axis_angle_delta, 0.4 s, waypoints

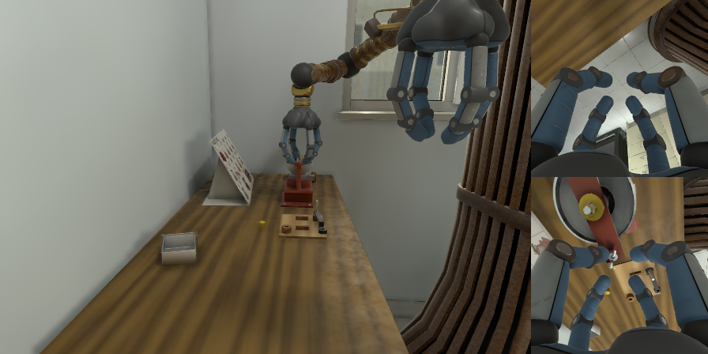R 469 -319 186, 0 0 -100, -28 96 0, 49, tips 0 -34 178, 34 0 178, 0 35 179, -34 0 179. L 413 416 367, 0 0 -100, 0 -100 0, 36, tips 0 28 179, 27 0 179, 0 -27 179, -27 0 179. Base. Camera 703 892 420, -9 -97 -24, -100 9 0

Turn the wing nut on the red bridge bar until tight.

right position: -2.4 2.0 -0.1; rotation: -0.30 -0.94 0.15 0.2; gripper: 4.8; thumb: 0.0 0.1 0.1; index: -0.1 0.0 0.0; middle: 0.0 0.0 0.0; ring: 0.1 0.0 -0.1
left position: 0.0 0.0 0.0; gripper: 3.5; thumb: 0.0 -0.1 0.0; index: 0.1 0.0 0.0; middle: 0.0 -0.1 0.0; ring: -0.1 0.0 0.0
base: 0.0 0.0 0.0
